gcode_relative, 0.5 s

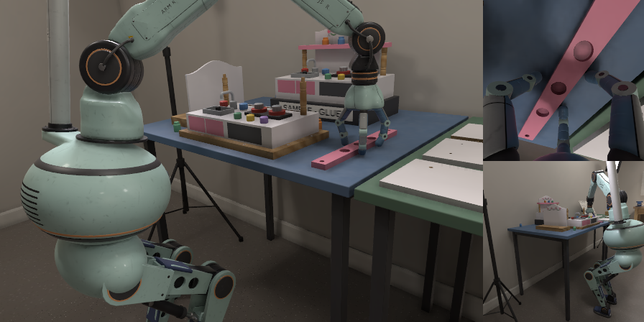R 381 -421 777, 0 0 -100, -1 -100 0, 77, tips 0 -47 147, 40 23 147, -40 23 147. Base. Camera -454 -860 1060, 65 69 -32, 71 -70 -7

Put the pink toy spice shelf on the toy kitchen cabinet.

G91 G1 X0.0 Y0.0 Z0.0 A0.0 B0.0 C0.0 S53.1
M100 (thumb) 0.0 19.1 -0.2
M100 (index) -7.4 -4.3 0.0
M100 (middle) 8.2 -4.5 0.2
